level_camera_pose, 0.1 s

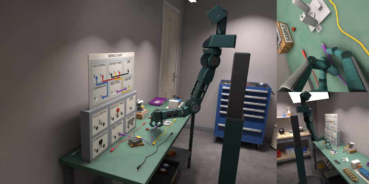R 156 615 1616, 2 79 61, -3 61 -79, 30, tips 0 30 107, 17 10 152, -17 10 153. Base. Camera 1504, 1 21 98, 100 -3 0
R539654654502579561497561421030t500500500i500500500m500500500 B500500500

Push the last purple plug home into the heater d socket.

R539657656502579561497561421030t500500499i500500499m500500499
